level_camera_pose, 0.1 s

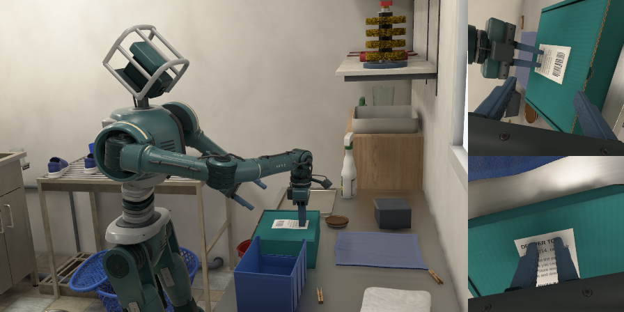R 187 616 1577, 0 100 0, -21 0 -98, 22. L 44 546 1645, 76 52 -38, -52 85 12, 77. Base. Camera 1598, -1 24 97, 100 6 0
R547654644500600500479500402022 L511637661576552462448585512077 B500500500

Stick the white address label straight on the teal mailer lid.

R547655644500600500479500402022
